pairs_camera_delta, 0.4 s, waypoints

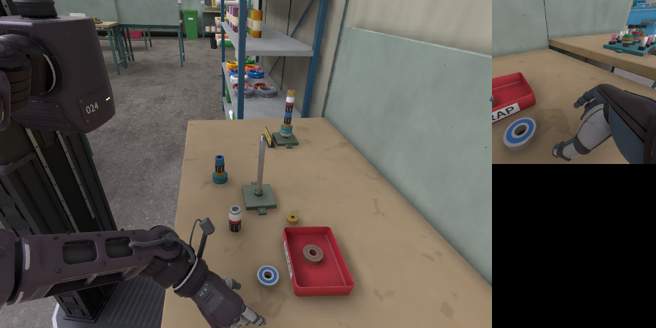R 4 259 472, 48 48 74, 58 46 -67, 44, tips 13 1 104, 13 78 106, 6 37 63, -8 34 56, -18 33 50. Camera 506, 3 -84 -55

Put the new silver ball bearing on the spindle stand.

position x=+36 y=-33 z=+52 rotation rx=+0.5 ry=-6.8 rz=-4.3 grip=-1 thumb thumb_x=+0 thumb_y=+0 thumb_z=+0 index index_x=+0 index_y=+0 index_z=+0 middle middle_x=+0 middle_y=+0 middle_z=+0 ring ring_x=+0 ring_y=+0 ring_z=+0 little little_x=+0 little_y=+0 little_z=+0
